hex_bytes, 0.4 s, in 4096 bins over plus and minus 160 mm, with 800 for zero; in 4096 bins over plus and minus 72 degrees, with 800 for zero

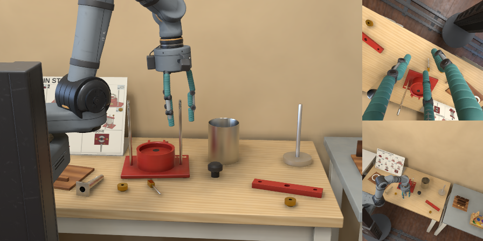R -16 447 1385, 6 100 -7, -44 -3 -90, 61. Base. Camera 723, 0 31 95, 100 1 0

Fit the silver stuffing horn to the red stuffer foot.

3A67F293F7D37E48A1880800800800
